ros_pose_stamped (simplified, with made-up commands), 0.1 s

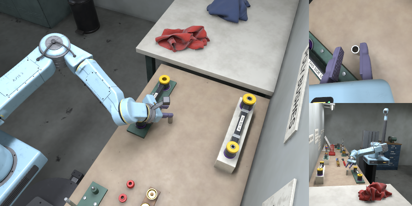R 517 -455 89, 62 -55 -56, -66 -75 0, 33. Camera 58 -659 843, 51 30 -80, 46 -89 -4
pose: {position: {x: 0.5169, y: -0.4554, z: 0.0885}, orientation: {x: 0.825, y: -0.314, z: 0.440, w: 0.165}}
gripper: {position: 0.0328}

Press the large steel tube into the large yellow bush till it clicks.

pose: {position: {x: 0.5167, y: -0.4555, z: 0.0888}, orientation: {x: 0.824, y: -0.314, z: 0.441, w: 0.166}}
